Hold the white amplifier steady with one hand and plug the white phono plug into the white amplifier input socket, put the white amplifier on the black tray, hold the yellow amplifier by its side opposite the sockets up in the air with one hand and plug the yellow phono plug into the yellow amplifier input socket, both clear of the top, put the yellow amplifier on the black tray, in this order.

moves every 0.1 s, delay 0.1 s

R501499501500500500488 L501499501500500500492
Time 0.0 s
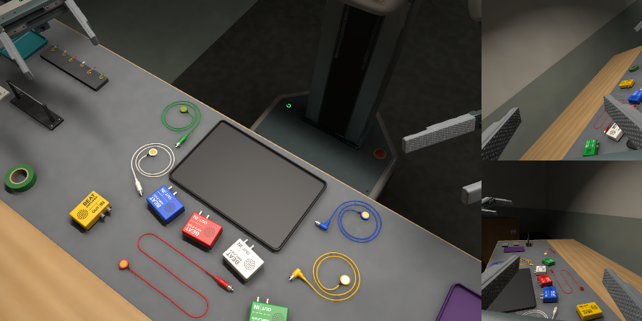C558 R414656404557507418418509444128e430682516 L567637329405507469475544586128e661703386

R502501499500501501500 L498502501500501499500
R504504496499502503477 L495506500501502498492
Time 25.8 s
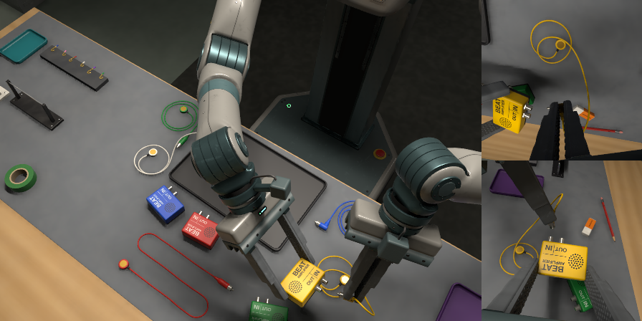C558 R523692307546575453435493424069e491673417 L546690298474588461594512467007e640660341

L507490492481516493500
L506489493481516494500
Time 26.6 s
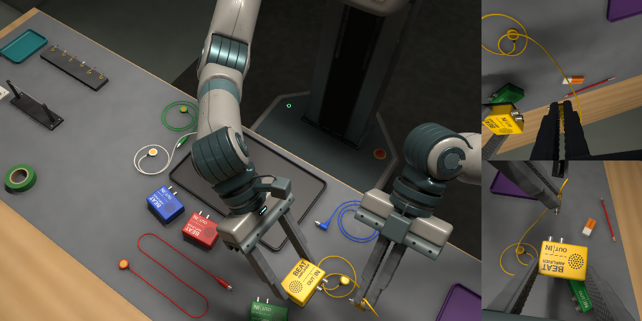C558 R523692307546575453436493424069e491673417 L548685295468572438577482439007e651656343

L483502515
L485503513
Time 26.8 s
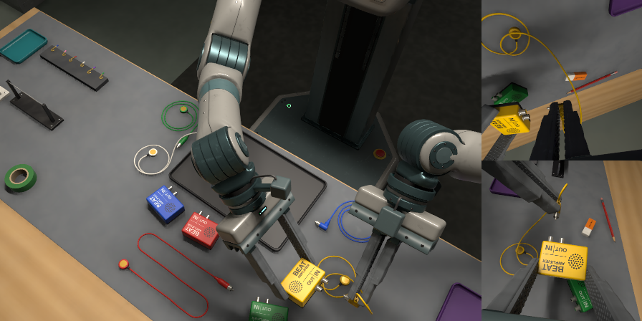C558 R523692307546575453435493424069e491673417 L546685296467570437575479438007e650658343

L489502511
L494500506
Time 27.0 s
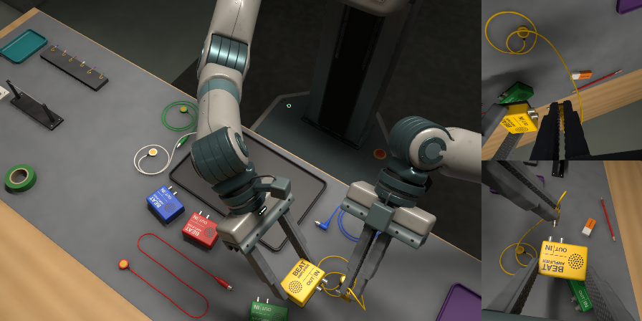C558 R523692307546575453435493424069e491673417 L543686298467570437575479438007e648659343

L497499504
hold
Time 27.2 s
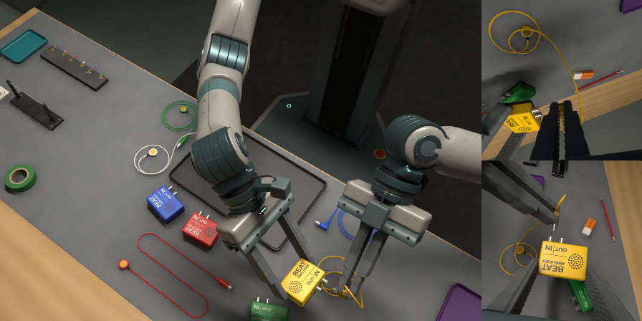C558 R523692307546575453436493424069e491673417 L542686299467570437575479438007e646660342

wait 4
R499498502 L499499502
hold
hold
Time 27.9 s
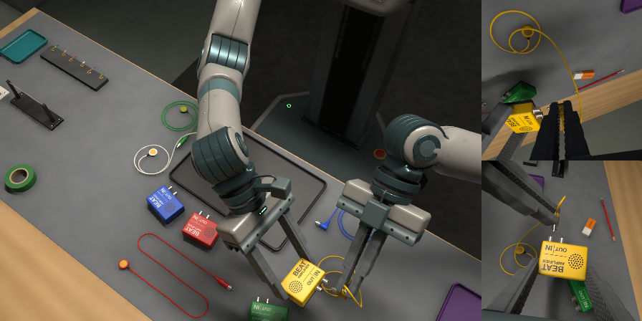C558 R523692307546575453436493424069e491673417 L542686299467570437575479438007e646660342

hold
hold
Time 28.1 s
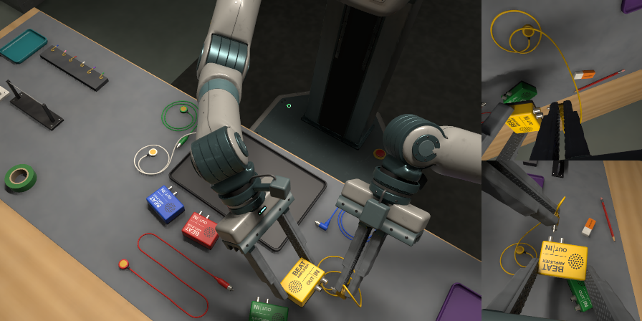C558 R523692307546575453435493424069e491673417 L542686299467570437575479438007e646660342

L499498504
L498498507
L497498508
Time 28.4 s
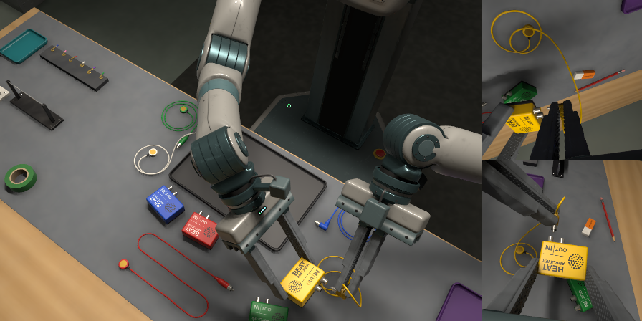C558 R523692307546575453435493424069e491673417 L542686300467570437575479438007e646660342

L497499507
L497499505
